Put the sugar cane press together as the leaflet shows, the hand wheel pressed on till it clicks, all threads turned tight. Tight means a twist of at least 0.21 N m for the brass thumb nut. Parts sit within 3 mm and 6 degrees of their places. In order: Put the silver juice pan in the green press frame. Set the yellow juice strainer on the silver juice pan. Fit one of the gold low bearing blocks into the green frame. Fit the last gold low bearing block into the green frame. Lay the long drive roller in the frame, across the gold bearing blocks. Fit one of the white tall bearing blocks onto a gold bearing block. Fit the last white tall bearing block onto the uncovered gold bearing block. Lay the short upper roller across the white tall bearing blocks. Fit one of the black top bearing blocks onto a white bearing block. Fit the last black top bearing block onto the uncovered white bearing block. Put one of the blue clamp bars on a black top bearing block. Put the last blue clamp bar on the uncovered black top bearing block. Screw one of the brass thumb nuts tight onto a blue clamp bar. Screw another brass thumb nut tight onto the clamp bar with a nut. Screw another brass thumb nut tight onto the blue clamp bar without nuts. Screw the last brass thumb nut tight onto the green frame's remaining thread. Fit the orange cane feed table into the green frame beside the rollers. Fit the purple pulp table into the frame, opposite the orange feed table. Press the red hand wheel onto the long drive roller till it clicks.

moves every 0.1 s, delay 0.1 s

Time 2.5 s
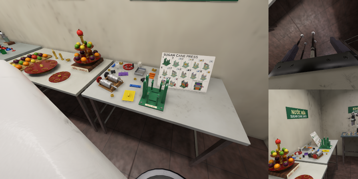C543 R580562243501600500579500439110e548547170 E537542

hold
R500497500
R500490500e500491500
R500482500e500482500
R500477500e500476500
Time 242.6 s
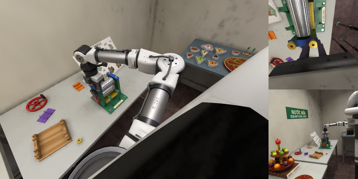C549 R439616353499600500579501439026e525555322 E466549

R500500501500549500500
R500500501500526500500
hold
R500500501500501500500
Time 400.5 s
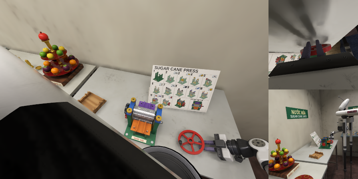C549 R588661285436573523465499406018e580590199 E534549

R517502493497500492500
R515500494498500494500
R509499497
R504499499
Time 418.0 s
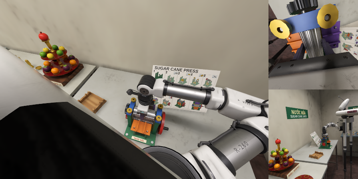C549 R507631320500600501530499595055e586563277 E534549

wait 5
R502500499500500500490
hold
hold
R502500500500501500513
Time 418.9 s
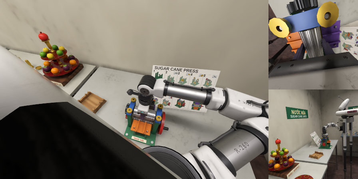C549 R507631319500600501530499595055e586563276 E534549

hold
hold
R501500500500500500500
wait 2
R500498500
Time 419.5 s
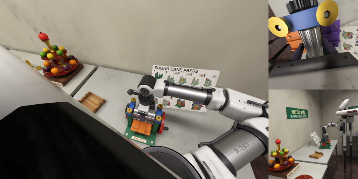C549 R507631319500600501530499595068e586563276 E534549

R500490500
R500480500
R500468500
R501460500500500500540e499480493
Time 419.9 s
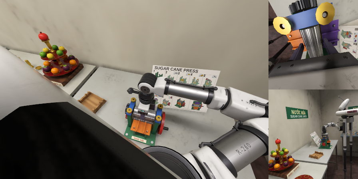C549 R507627319500600501531499595068e586562276 E534549

R505456498500500500540e499480489
R509456497500500500540e501481484
R514459495499500500540e503485480
R517463494499500500540
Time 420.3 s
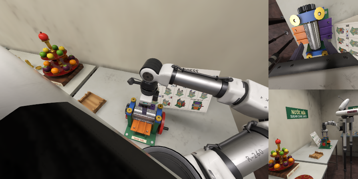C549 R509610319500600501531499595069e586554271 E534549

R516472495500500500526
R512481497
R506491498
hold
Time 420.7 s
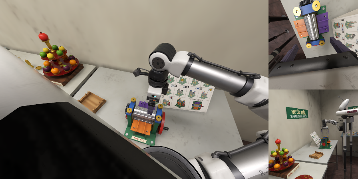C549 R515598317500600501531499595110e588551264 E534549

hold
hold
hold
hold
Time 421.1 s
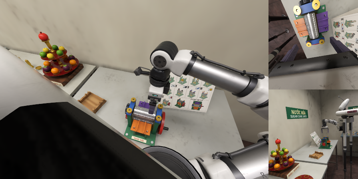C549 R516597316500600501531499595110e588551263 E534549

hold
hold
hold
hold
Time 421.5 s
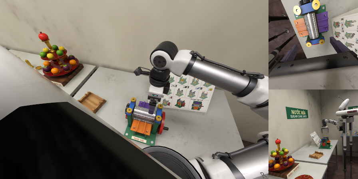C549 R516597316500600501531499595110e588551263 E534549

done
